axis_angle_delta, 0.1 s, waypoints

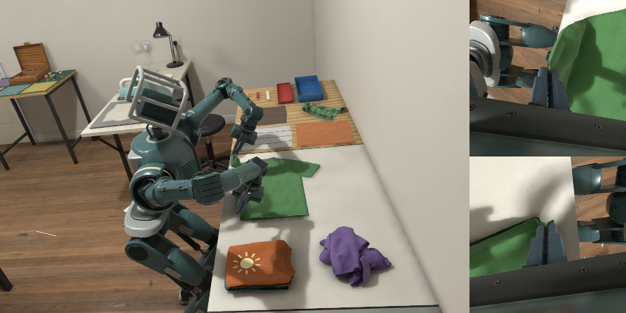R 322 -138 50, -43 0 -90, -90 -1 43, 4. L 288 183 120, -51 -2 -86, 86 1 -51, 4. Base. Camera 519 -1228 950, -14 85 -51, 99 8 -14

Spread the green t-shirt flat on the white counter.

right position: 1.1 -0.1 0.1; rotation: -0.03 1.00 -0.01 4.6; gripper: 0.0
left position: 3.9 0.4 0.7; rotation: 0.03 -1.00 -0.02 2.6; gripper: 0.0
base: 0.0 0.0 0.0
